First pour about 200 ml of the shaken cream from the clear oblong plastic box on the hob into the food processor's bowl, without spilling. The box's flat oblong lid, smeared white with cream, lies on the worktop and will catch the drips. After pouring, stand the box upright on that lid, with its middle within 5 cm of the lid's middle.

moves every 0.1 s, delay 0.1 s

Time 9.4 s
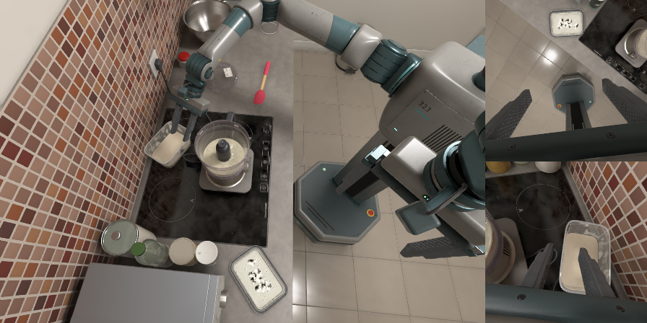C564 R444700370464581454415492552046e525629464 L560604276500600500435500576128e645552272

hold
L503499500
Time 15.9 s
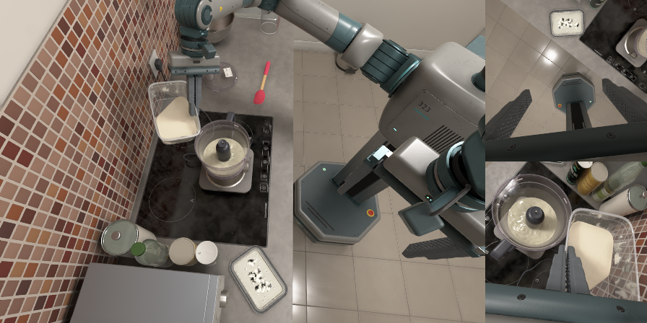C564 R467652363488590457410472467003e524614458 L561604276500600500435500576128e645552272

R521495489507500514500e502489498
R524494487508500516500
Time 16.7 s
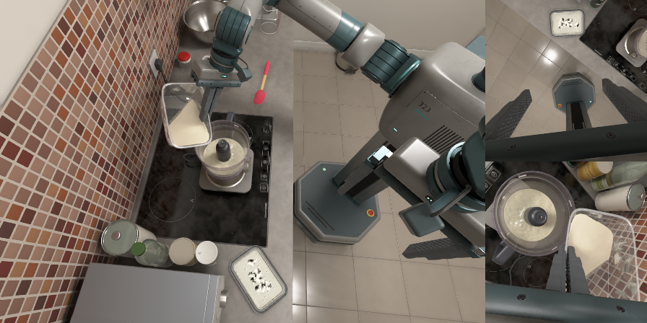C564 R475651358464589472420455460003e525609456 L561604275500600500435500576128e645552272

R503497499504500508500
R503497500504500508500
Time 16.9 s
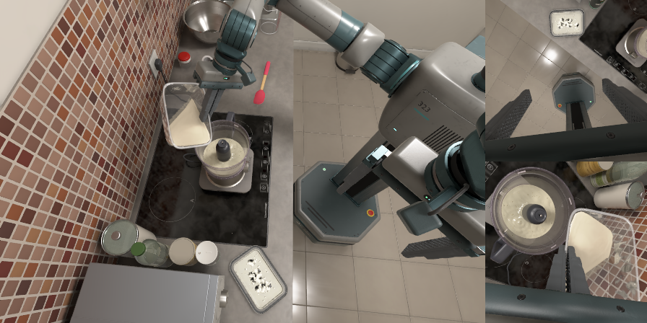C564 R475651358460588474422453459003e524608455 L560604276500600500435500576128e645552272

R502497500504500508500
R503497500504500508500
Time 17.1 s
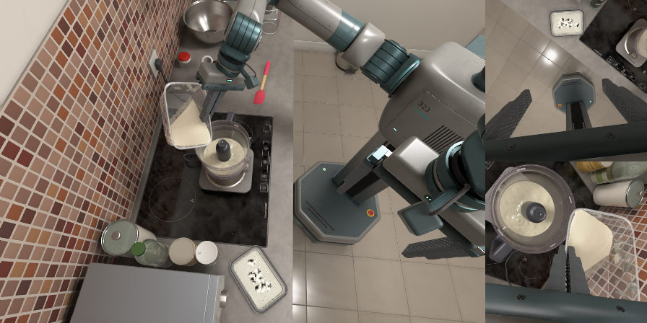C564 R475651358457587476424451458003e524607455 L561604275500600500435500576128e645552272

R503498499504500508500
R503498499504500508500
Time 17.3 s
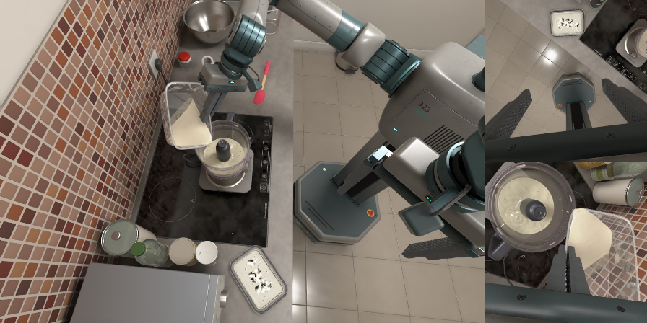C564 R475650358454586479425449457003e524607454 L561604275500600500435500576128e645552272

R503498499504500508500
R503498499504500507500
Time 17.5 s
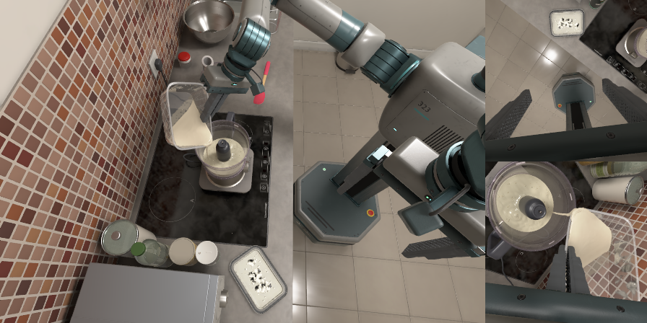C564 R475651358450585481427447456003e524606453 L561604276500600500435500576128e645552272

R503498499503500507500
R503498500503500507500
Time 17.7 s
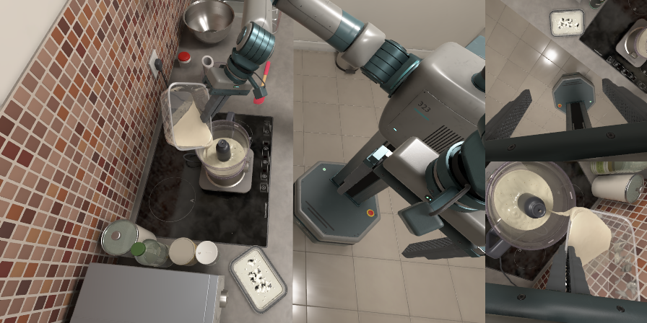C564 R475651358447583483429446454003e524606453 L561604275500600500435500576128e645552272

R504498500503500508500
R504498500504500508500
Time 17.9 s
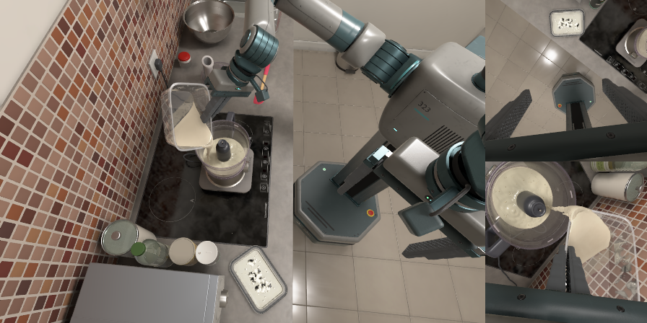C564 R475651358445582484431444453003e524605452 L561604275500600500435500576128e645552272

R504498499504500508500e499492491
R504499498504500507500
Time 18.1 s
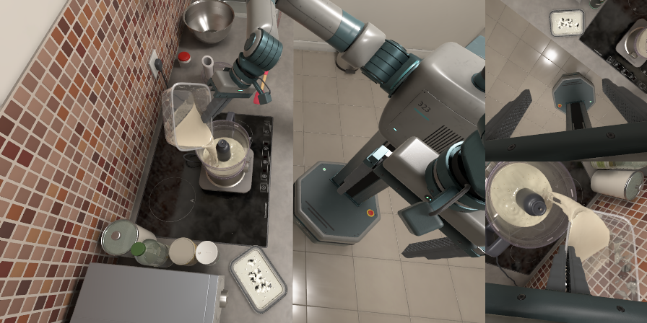C564 R476651358441580486433443452003e523605451 L561604276500600500435500576128e645552272

R503498498504500507500
R504499499504500507500
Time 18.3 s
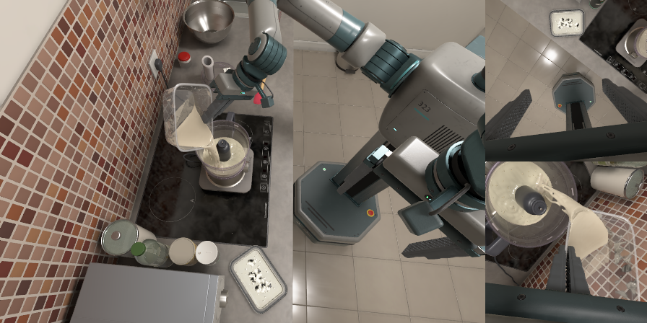C564 R476651358438578488436441451003e523603450 L561604276500600500435500576128e645552272

R503499499504500508500
R504500499504500508500
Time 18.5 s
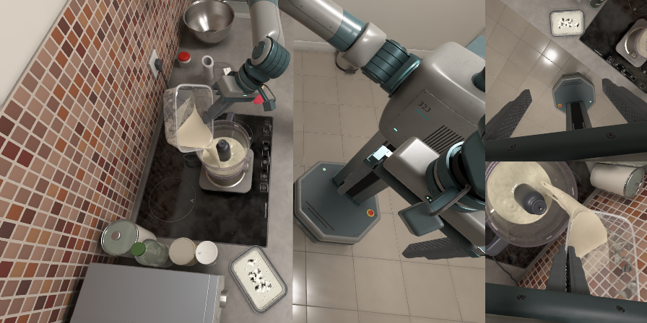C564 R476651357436576490437441449003e523603449 L561604275500600500435500576128e645552272

R504499499504500508500
R504499499504500507500
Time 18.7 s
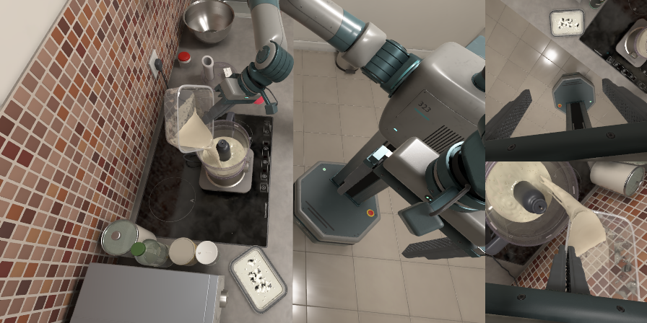C564 R476651357433573492440439448003e523602447 L561604276500600500435500576128e645552272

R504499499504500507500
R503499499
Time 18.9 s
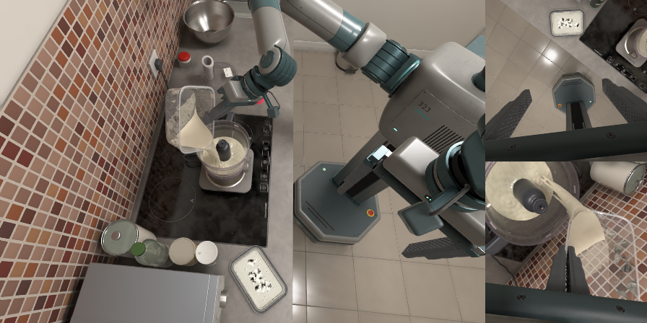C564 R477651357430571493442438447003e522602446 L561604275500600500435500576128e645552272

hold
hold
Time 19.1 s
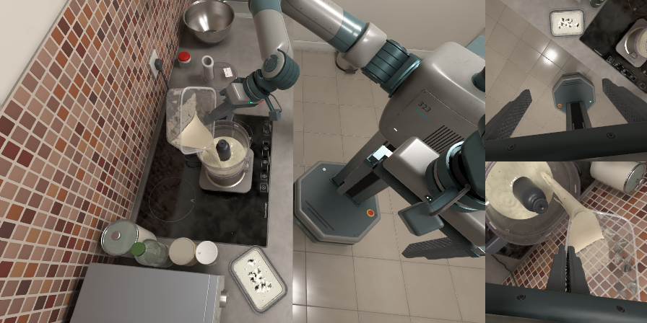C564 R477652357428569495444438446003e522601445 L561604275500600500435500576128e645552272

hold
hold
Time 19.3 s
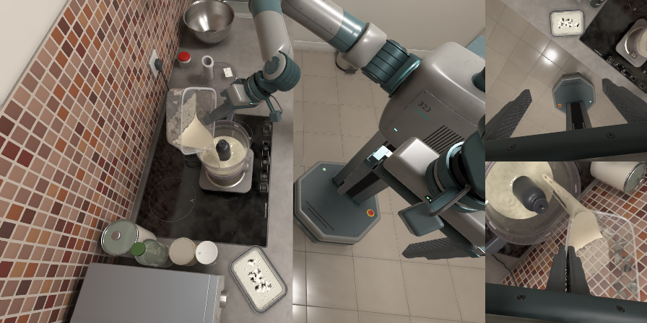C564 R477652357428569495444438445003e522601445 L561604275500600500435500576128e645552272

hold
hold
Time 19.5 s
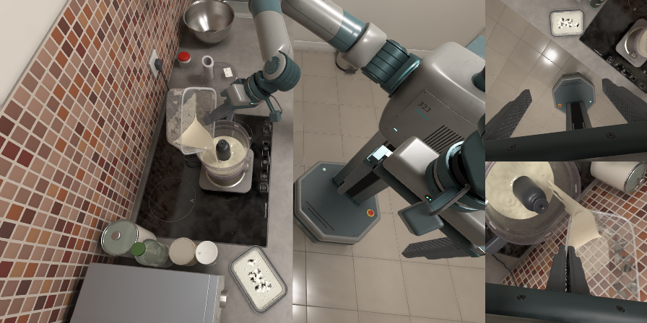C564 R477652357428569495444438445003e522601445 L561604276500600500435500576128e645552272

hold
hold
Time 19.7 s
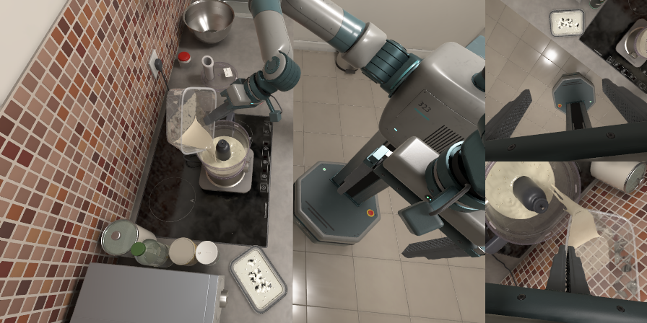C564 R477652357428569495444438445003e522601445 L561604276500600500435500576128e645552272

hold
R501498501498500497500
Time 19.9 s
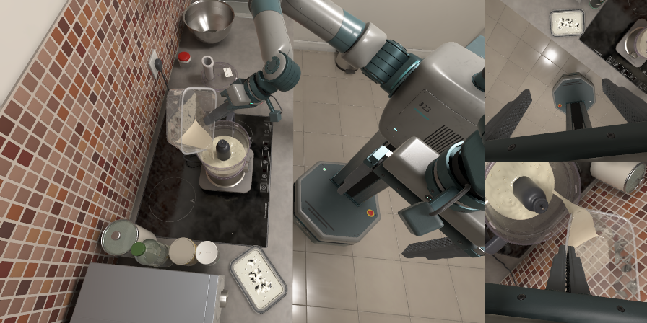C564 R477652357428569495444438445003e522601445 L561604275500600500435500576128e645552272

R500497501496500493500
R499496502493500488500
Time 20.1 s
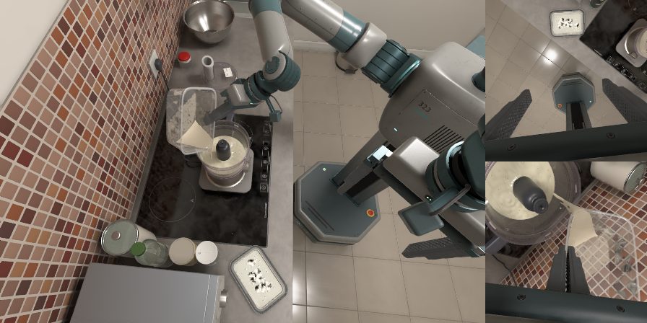C564 R477652357429570494443438446003e522602446 L561604275500600500435500576128e645552272

R498495503490500485500
R498495502488500483500
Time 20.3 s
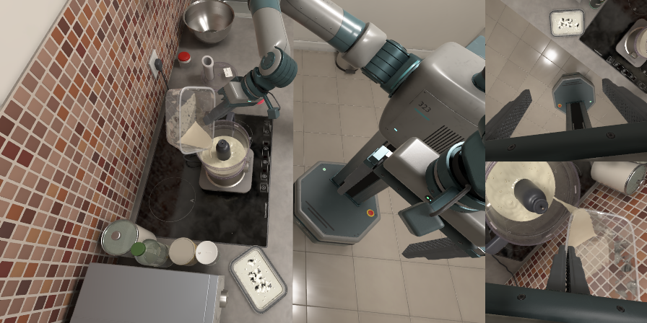C564 R476652357434575492439440448003e523603449 L561604275500600500435500576128e645552272

R498495503488500481500
R498495502488500481500
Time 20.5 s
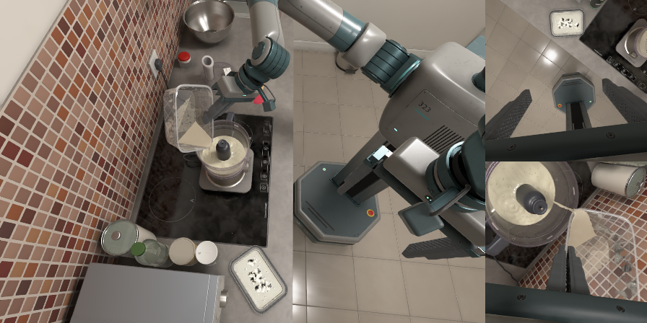C564 R476651358441580487433443452003e523605452 L561604276500600500435500576128e645552272

R499496501488500481500
R500497500488500481500e502509511
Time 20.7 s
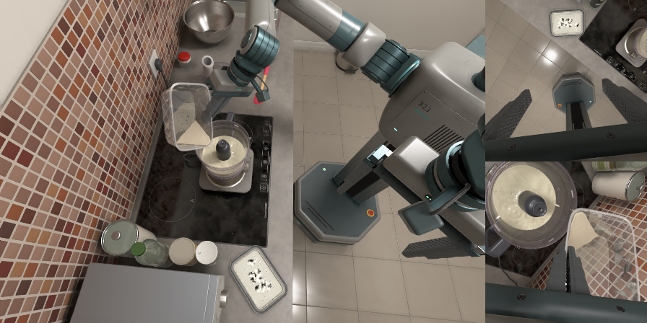C564 R475651358450585482427448455003e524607454 L561604276500600500435500576128e645552272

R500498500488500482500
R500498501489500484500
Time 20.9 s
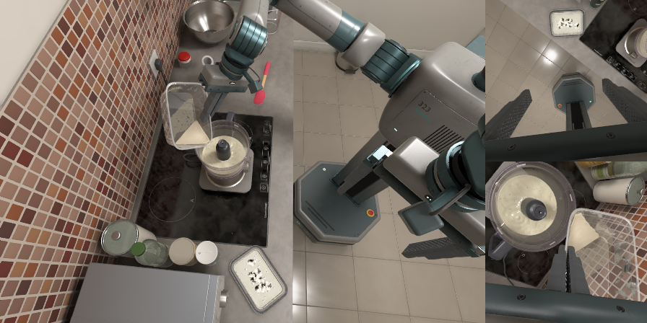C564 R475651358459588476422453458003e524608455 L561604275500600500435500576128e645552272

R499499502490500487500
R500499501493500491500
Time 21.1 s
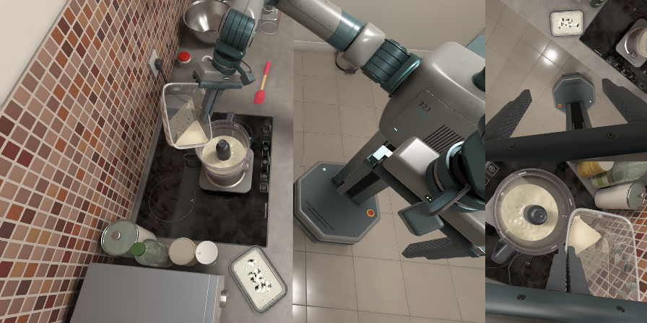C564 R475651358467590470418457461003e525610457 L561604275500600500435500576128e645551272

hold
R501498500
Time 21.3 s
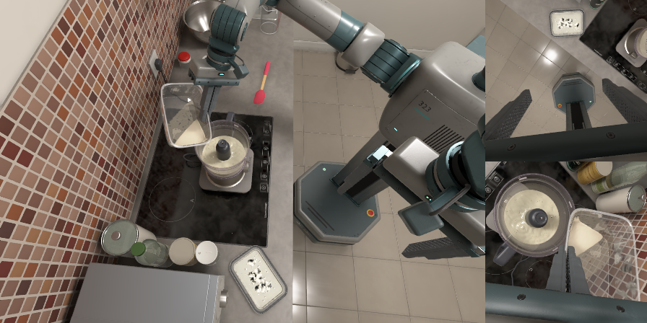C564 R474651359472590467416460463003e525610458 L561604276500600500435500576128e645551272

hold
hold
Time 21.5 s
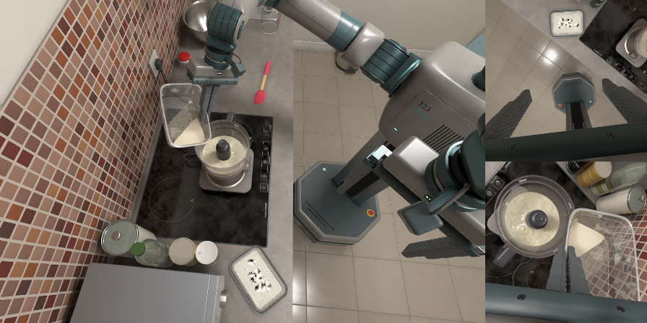C564 R474651359473590466416461463003e525611458 L561604276500600500435500576128e645551272

hold
hold
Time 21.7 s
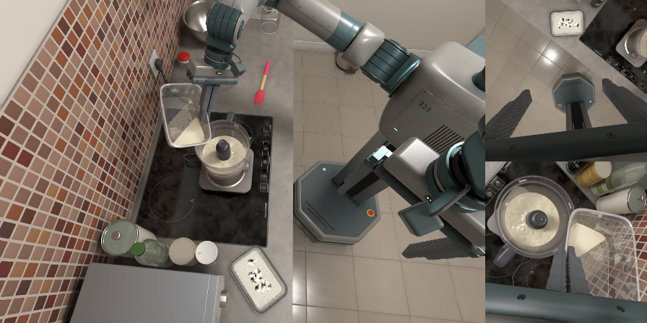C564 R474651359473590466416461463003e525611458 L561604275500600500435500576128e645551272

hold
hold
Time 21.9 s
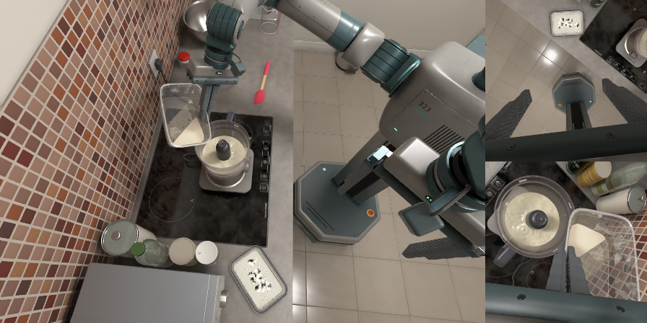C564 R474651359473590466416461463003e525611458 L561604276500600500435500576128e645551272

hold
hold
